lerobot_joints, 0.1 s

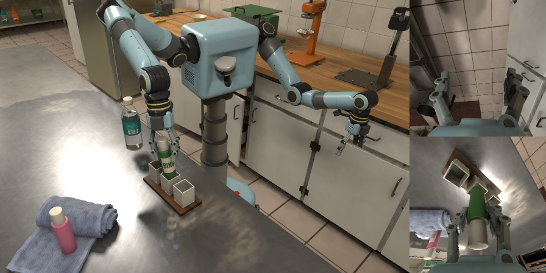R joints -19 132 93 127 -53 43, 495 -516 1086, 22 -4 -97, 61 79 11, 38. L joints 53 0 63 0 -115 0, 613 241 897, -2 0 -100, 0 100 0, 104. Torso joints 420. Camera 1167 -807 1642, -70 45 -55, 53 85 1
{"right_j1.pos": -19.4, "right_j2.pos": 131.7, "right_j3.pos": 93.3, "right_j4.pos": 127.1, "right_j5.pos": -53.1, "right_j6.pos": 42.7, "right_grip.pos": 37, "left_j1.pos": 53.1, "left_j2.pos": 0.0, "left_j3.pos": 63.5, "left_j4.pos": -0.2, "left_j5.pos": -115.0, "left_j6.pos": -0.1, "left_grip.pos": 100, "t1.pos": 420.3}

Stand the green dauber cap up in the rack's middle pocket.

{"right_j1.pos": -22.1, "right_j2.pos": 134.4, "right_j3.pos": 90.8, "right_j4.pos": 130.6, "right_j5.pos": -54.6, "right_j6.pos": 40.5, "right_grip.pos": 25, "left_j1.pos": 53.0, "left_j2.pos": -0.1, "left_j3.pos": 63.5, "left_j4.pos": -0.2, "left_j5.pos": -115.1, "left_j6.pos": -0.1, "left_grip.pos": 100, "t1.pos": 420.3}
